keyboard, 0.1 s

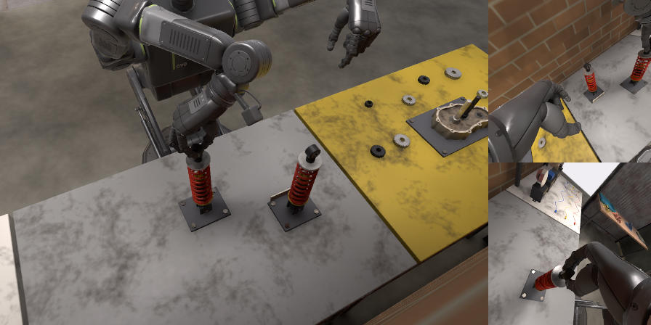R -79 565 437, 0 100 0, -97 0 -26, 14, tips 5 32 123, 24 55 124, 6 67 125, -10 40 59, -21 40 54. L 231 483 661, -25 97 -6, -25 0 97, 33, tips 15 -14 125, 15 -79 125, 6 -44 74, -10 -40 66, -22 -39 59. Base. Camera 831, 3 81 58, 100 -3 0

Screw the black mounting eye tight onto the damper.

R> q3 thumb 0 -2 0 index 1 1 0 middle 0 2 0
